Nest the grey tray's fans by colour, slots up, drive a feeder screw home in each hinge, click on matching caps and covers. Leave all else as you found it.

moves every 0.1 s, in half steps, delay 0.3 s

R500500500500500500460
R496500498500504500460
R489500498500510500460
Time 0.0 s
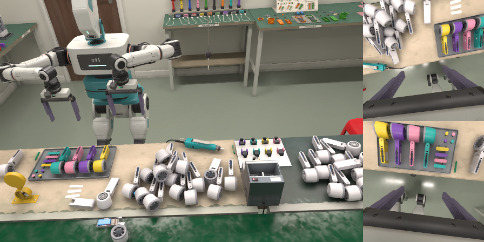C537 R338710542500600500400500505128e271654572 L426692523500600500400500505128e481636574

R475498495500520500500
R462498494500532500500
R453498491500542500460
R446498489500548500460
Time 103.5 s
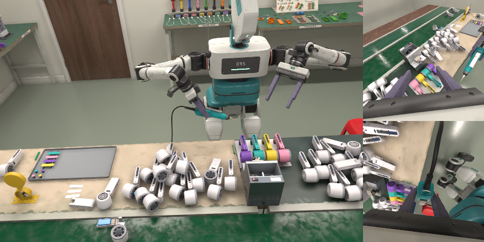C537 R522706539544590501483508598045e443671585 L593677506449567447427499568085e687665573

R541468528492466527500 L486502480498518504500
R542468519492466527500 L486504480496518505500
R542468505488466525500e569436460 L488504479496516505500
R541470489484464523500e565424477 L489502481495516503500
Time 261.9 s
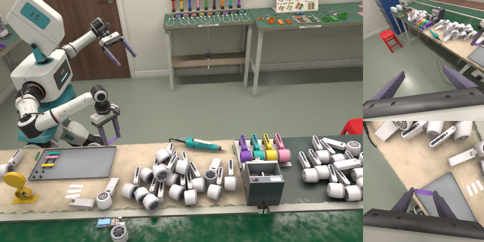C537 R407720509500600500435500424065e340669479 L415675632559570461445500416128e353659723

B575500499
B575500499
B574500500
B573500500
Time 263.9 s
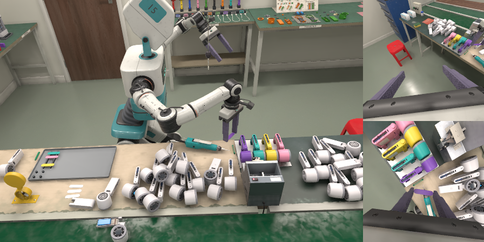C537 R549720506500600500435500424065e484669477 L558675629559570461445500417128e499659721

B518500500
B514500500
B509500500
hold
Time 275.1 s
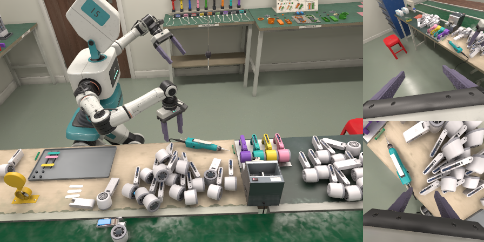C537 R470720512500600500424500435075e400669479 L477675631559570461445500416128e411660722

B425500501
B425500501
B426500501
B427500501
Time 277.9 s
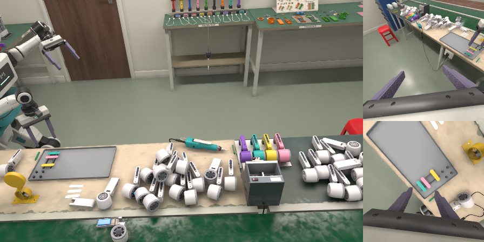C537 R319720513500600500425501434075e253669480 L324675633560570462446500416128e262660723

R500504500500506500500
R501508502500512500500
R501516504500522500500
R499524506500530500500
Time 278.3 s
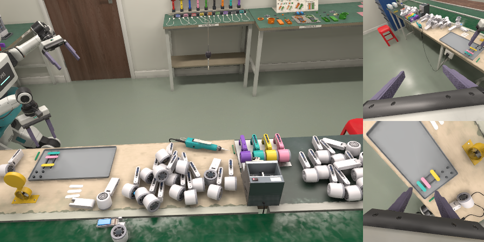C537 R319720513500600500425501434075e253669480 L325675633560570462446500416128e262660723

R499530506500540500500
R502534506500544500500
R503534508500546500500
R500534507500546500500
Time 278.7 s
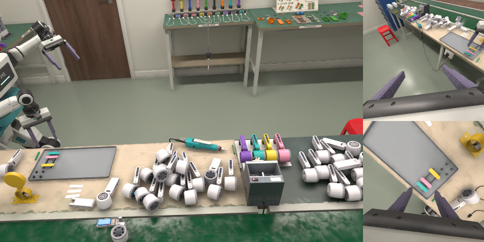C537 R319724514500600500414500449075e253670480 L325675633560570462446500416128e262660723

R500530507502542499500
R499526506502536499500
R501518504500526500500
R501512502500516500500
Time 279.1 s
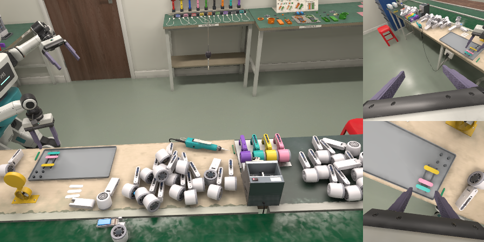C537 R319732516500600500402500482075e253673480 L325675633560570462446500416128e262660723

hold
R500502500500502500500
hold
hold
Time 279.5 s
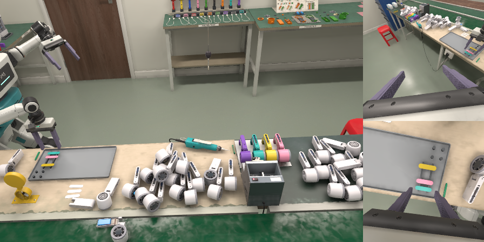C537 R319735517501600500400501499075e254674480 L325675633560570462446500416128e262660723

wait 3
R500508500
R500516500
R501528497
R501534497
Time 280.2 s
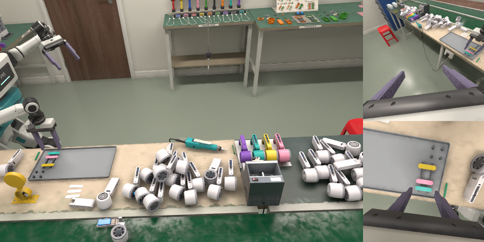C537 R319735517500600500400500499075e254674480 L325675633560570462446500416128e262660723

R500530500
R500520500
R500510500500502500500
hold
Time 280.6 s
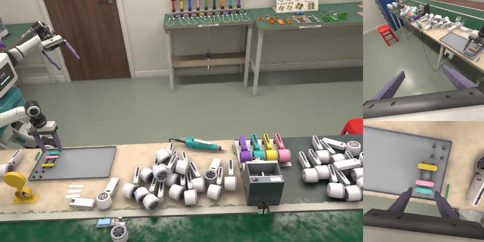C537 R319742516500600500400500499075e254676480 L325675633560570462446500416128e262660723

hold
R500500500500500500496
hold
hold
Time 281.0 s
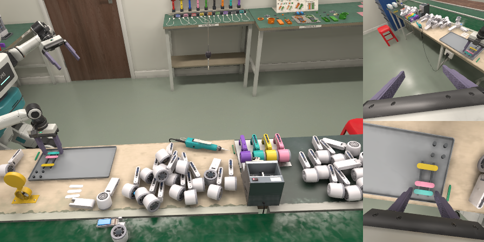C537 R319744516500600500400500500075e254676480 L325675633560570462446500416128e262660723

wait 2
R500500500500500500496
hold
R500500500500500500496
hold
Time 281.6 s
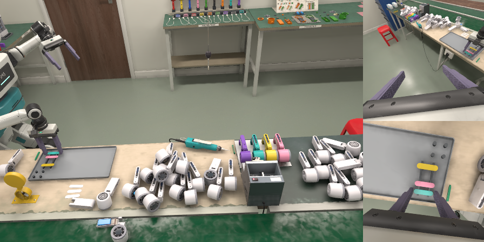C537 R319744516500600500400500500067e254676480 L325675633560570462446500416128e262660723

R500500500500500500496
hold
R500500500500500500496
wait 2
R500486500
R500468500e501482502
R501442502
R500424500500496500500
R499430496500486500500
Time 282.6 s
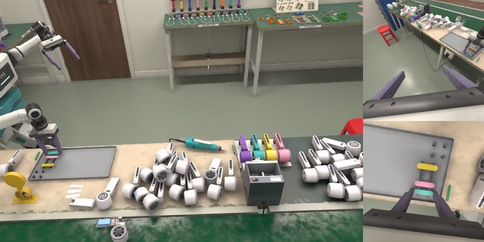C537 R319742516500600500400500500065e253675480 L325675633560570462446500416128e262659723

R498448494501474502500
R496468491499462503500
R496482488498454501500
R496488488500452500500
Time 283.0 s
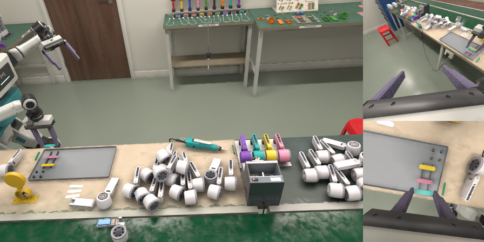C537 R319727516501600501400501493065e254671480 L324675633560570462446500416128e262659723

R495488486500452500500
R495488486500452500500
R496488488500452500500
R498490489500456500500
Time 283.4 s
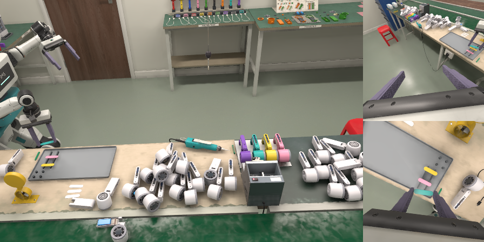C537 R318724514500600500407500464065e253670480 L325675633560570462446500416128e262659723

R498492489500462500500
R497494492500472500500
R499496496500484500500
R499498498500492500500
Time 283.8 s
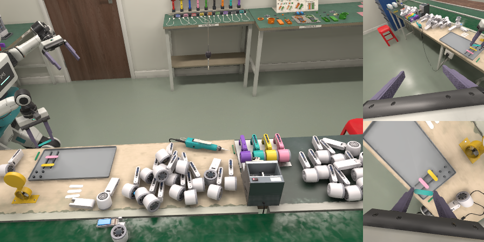C537 R318721511500600500425500434065e252670479 L325675633560570462446500416128e262659723

R500500500
hold
hold
hold
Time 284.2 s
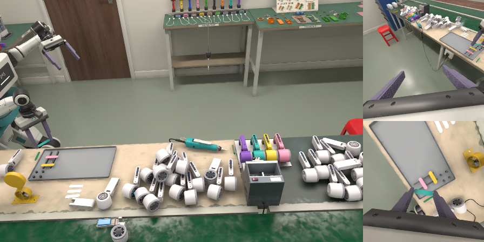C537 R317720510500600500436500423065e251670479 L325675633560570462446500416128e262659723

hold
B503500500
B507500500
B512500500
B516500500
B521500500
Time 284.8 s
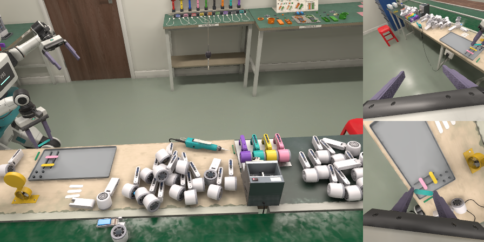C537 R318720510500600500436500423065e253670479 L326675633560570462446500416128e263659723

B525500500
B530500500
B534500500
B539500500
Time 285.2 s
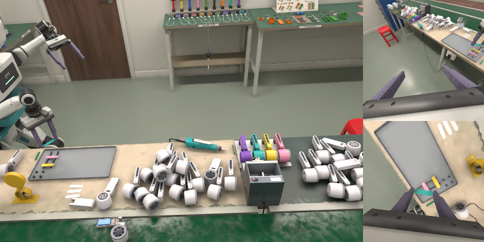C537 R327720510500600500436500423065e261670479 L334675633560570462446500416128e272659723

B543500500
B546500500
B549500500
B553500499
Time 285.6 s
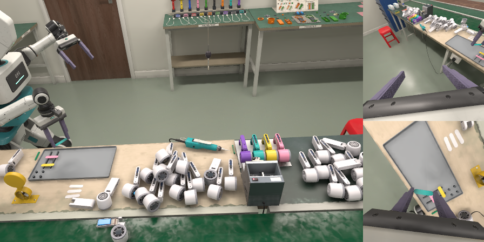C537 R344720510500600500436500423065e278670479 L351675633560570462446500416128e288659723

B557500499
B560500500
B563500500
B565500500
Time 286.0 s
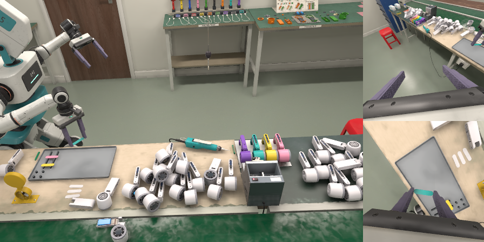C537 R366720510500600500436500424065e301670479 L374675633560570462446500416128e311659723

B567500500
B569500500
B571500500
B572500500
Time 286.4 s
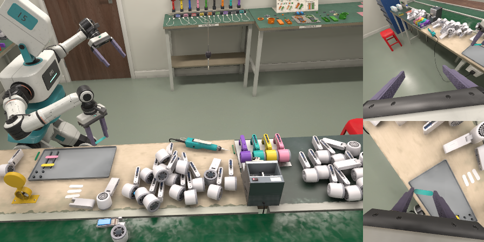C537 R395720510500600501436500424065e329670479 L402675633560570462446500416128e340659723

B573500500
B574500500
B575500499
B575500499
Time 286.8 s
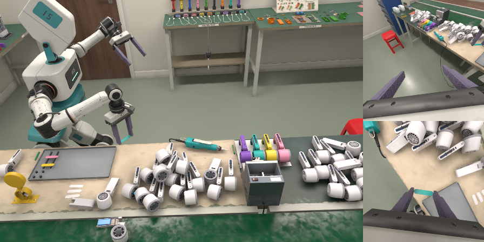C537 R426720510500600500436500424065e360670479 L434675633560570462446500416128e371659723

B575500500
B575500500
B574500500
B573500500
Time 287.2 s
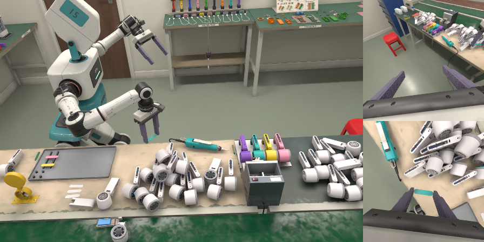C537 R459720510500600501435500424065e393670479 L467675633560570462446500416128e404659724

B572500500
B570500500
B568500500
B566500500
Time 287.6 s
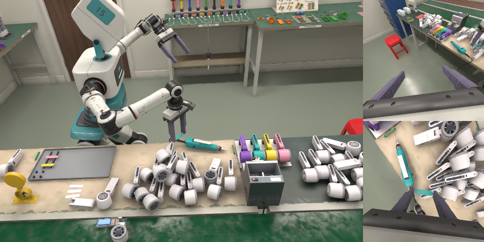C537 R491720510500600500435500424065e425670479 L499675633560570462446500416128e436659724

B564500499
B561500499
B558500500
B555500500
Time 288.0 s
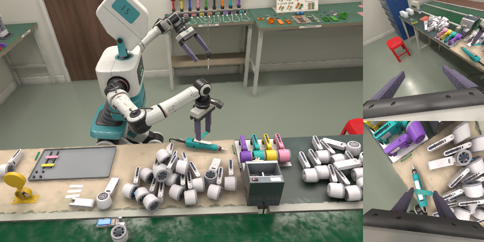C537 R520720510500600500435500424065e454670479 L528675633560570462446500416128e466659724

B551500500
B548500500
B544500500
B540500500
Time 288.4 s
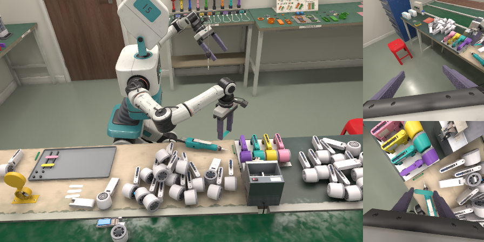C537 R542720510500600500435500424065e473670479 L550675633560571461446500416128e484659724

B536500500
B532500500
B528500500
B523500500
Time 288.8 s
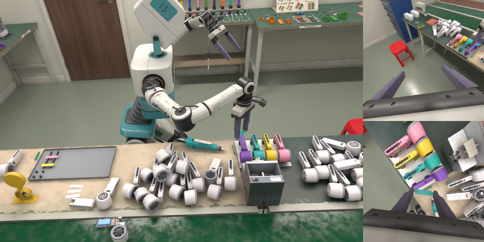C537 R562720510500600500435500424065e496670479 L570675633560570461446500416128e508659724

B518500500
B514500500
B509500500
B504500500
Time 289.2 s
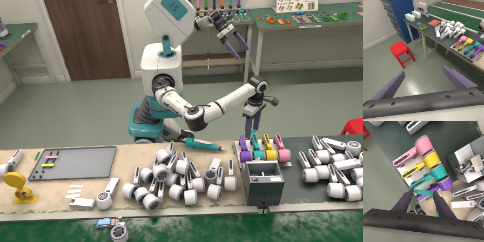C537 R573720510500600500435500424065e507670479 L581675633560571461446500416128e518659724

hold
hold
hold
R501500502500496500500
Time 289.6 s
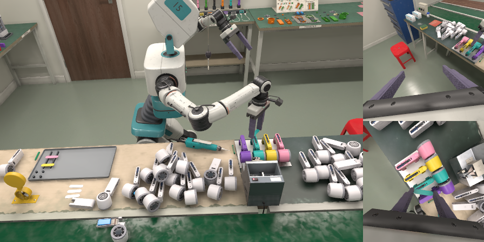C537 R575720510500600500435500424065e509670479 L583675633560570461446500416128e521659724

R501500502500488500500
R503502505500478500500
R503504508500468500500
R505504511500460500500
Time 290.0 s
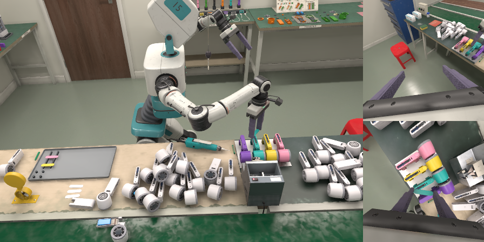C537 R575720510500600500439500421065e509670479 L583675633560570461446500416128e521659724

R505504511500456500500
R505504511500456500500
R505504511500456500500
R506502508500458500500
